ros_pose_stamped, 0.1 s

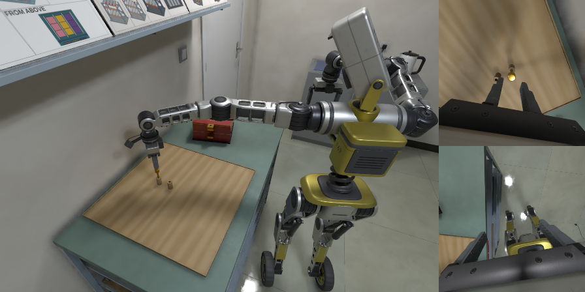R 274 52 1153, 0 0 -100, 0 -100 0, 110. L -12 787 991, 0 0 -100, 92 40 0, 36. Base. Camera -727 479 1664, 78 4 -62, 6 -100 2
right_pose: {position: {x: 0.2744, y: 0.0521, z: 1.1531}, orientation: {x: -1.000, y: 0.000, z: 0.000, w: 0.000}}
right_gripper: {position: 0.1100}
left_pose: {position: {x: -0.0121, y: 0.7874, z: 0.9912}, orientation: {x: 0.547, y: 0.837, z: 0.001, w: 0.001}}
left_gripper: {position: 0.0358}
base: {forward: 0.0000, left: 0.0000, turn_left: 0.000}

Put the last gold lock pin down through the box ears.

right_pose: {position: {x: 0.2744, y: 0.0522, z: 1.1531}, orientation: {x: -1.000, y: 0.000, z: 0.000, w: 0.000}}
left_pose: {position: {x: -0.0120, y: 0.7872, z: 0.9714}, orientation: {x: 0.548, y: 0.837, z: 0.001, w: 0.001}}
